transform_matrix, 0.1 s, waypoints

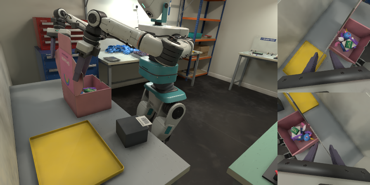R 648 -208 261, 20 31 -93, 85 -53 0, 50. L 570 182 260, 31 -21 -93, -57 -82 0, 50. Base. Camera 649 922 519, -42 -81 -42, -90 43 6
right matrix: 0.491 0.849 0.196 0.648 0.789 -0.529 0.313 -0.208 0.369 0.001 -0.929 0.261; gripper: 0.050
left matrix: 0.759 -0.575 0.305 0.570 -0.535 -0.818 -0.210 0.182 0.371 -0.004 -0.929 0.260; gripper: 0.050
base: 0.000 0.000 0.000

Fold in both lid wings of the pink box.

right matrix: 0.711 0.651 0.266 0.631 0.609 -0.759 0.231 -0.205 0.352 -0.003 -0.936 0.257
left matrix: 0.884 -0.325 0.336 0.558 -0.305 -0.946 -0.112 0.175 0.354 -0.004 -0.935 0.257
base: -0.001 0.000 0.000
